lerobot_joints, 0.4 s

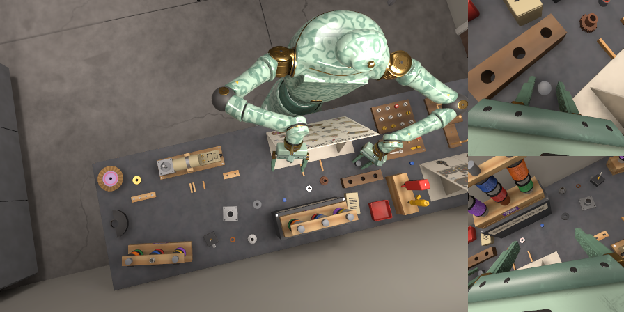R joints 126 50 -92 122 107 -100 -77, 532 -197 273, 63 1 -77, 1 -100 0, 110. L joints 89 66 -96 127 77 -60 -132, 477 208 28, 40 -33 -85, -62 -79 2, 43. Torso joints 261. Base. Camera 627 -421 1405, -12 0 -99, -3 100 1
{"right_j1.pos": 126.5, "right_j2.pos": 50.4, "right_j3.pos": -92.4, "right_j4.pos": 122.1, "right_j5.pos": 106.6, "right_j6.pos": -100.2, "right_j7.pos": -76.7, "right_grip.pos": 100, "left_j1.pos": 89.4, "left_j2.pos": 66.0, "left_j3.pos": -96.3, "left_j4.pos": 127.0, "left_j5.pos": 76.5, "left_j6.pos": -59.6, "left_j7.pos": -132.5, "left_grip.pos": 39, "t1.pos": 261.1, "forward.pos": 0.0, "left.pos": 0.0, "turn_left.pos": 0.0}

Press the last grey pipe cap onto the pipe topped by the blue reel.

{"right_j1.pos": 126.5, "right_j2.pos": 50.4, "right_j3.pos": -92.4, "right_j4.pos": 122.1, "right_j5.pos": 106.6, "right_j6.pos": -100.2, "right_j7.pos": -76.7, "right_grip.pos": 100, "left_j1.pos": 88.0, "left_j2.pos": 65.7, "left_j3.pos": -96.6, "left_j4.pos": 126.6, "left_j5.pos": 74.3, "left_j6.pos": -58.6, "left_j7.pos": -132.2, "left_grip.pos": 39, "t1.pos": 261.2, "forward.pos": -0.1, "left.pos": 0.1, "turn_left.pos": 0.0}
